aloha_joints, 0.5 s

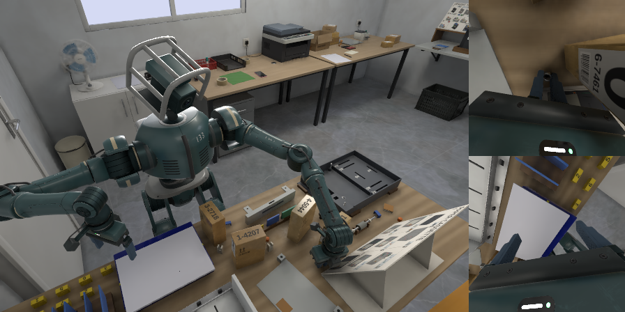R joints 117 83 -99 134 -75 101 -78, 296 -312 987, 0 0 -100, -76 -65 0, 110. L joints 85 28 -107 48 100 -82 4, 580 291 795, -14 5 -99, 26 96 1, 14. Torso joints 338. Base. Camera 865 -221 1673, -69 39 -61, 51 86 -2
[1.490, 0.488, -1.865, 0.838, 1.745, -1.428, 0.068, 0.13, 2.045, 1.450, -1.730, 2.347, -1.305, 1.754, -1.363, 1.00, 0.338, 0.000, 0.000, 0.000]

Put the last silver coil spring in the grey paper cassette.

[1.583, 0.521, -1.873, 0.908, 1.771, -1.496, 0.095, 0.10, 2.040, 1.453, -1.734, 2.351, -1.314, 1.748, -1.365, 1.00, 0.341, 0.000, 0.000, 0.000]
